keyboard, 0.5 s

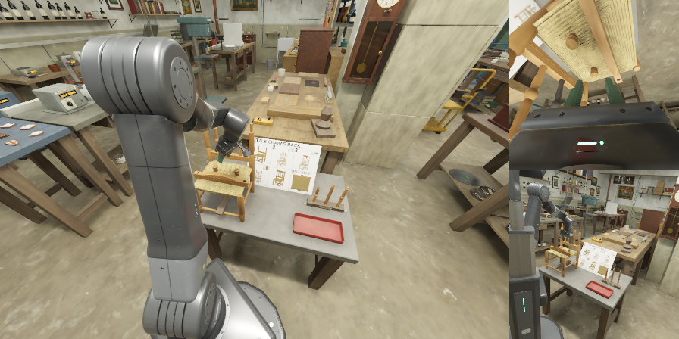R -138 476 610, -34 90 28, -58 3 -81, 42. Base. Head -43 42. Camera 816, 0 67 74, 100 0 0

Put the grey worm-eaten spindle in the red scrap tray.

> d3 r44 w28 i3 e21 j2
